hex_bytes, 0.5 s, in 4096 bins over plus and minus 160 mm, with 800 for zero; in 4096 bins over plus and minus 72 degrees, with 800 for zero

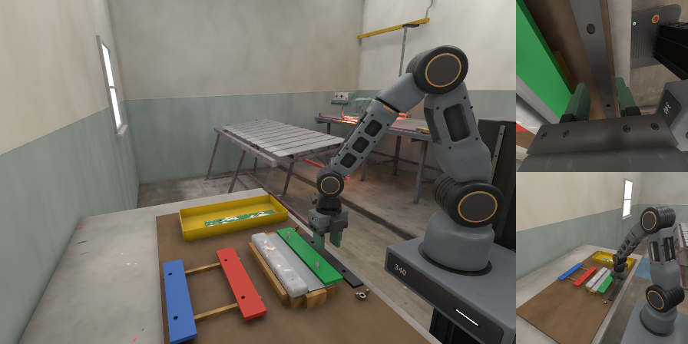R 184 434 686, 1 100 0, 93 -1 36, 42. Base. Camera 1404, -1 30 95, 100 3 0

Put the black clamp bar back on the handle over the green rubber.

7FB80E9348008008008D7800800800
